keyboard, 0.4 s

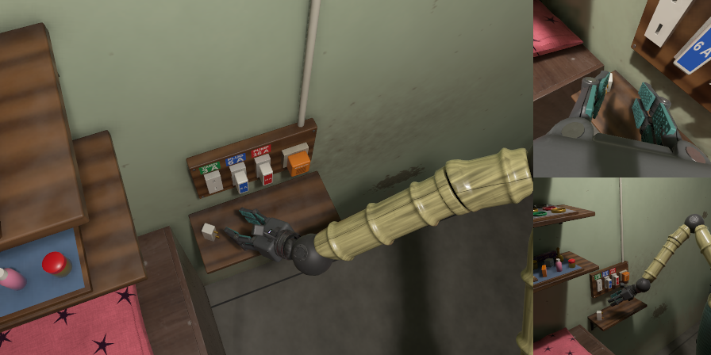R -62 1035 374, -68 56 47, 57 0 82, 50. Base. Camera 1177, 0 90 44, 100 0 0

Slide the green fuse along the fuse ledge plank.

> a32 f28 w1 q11
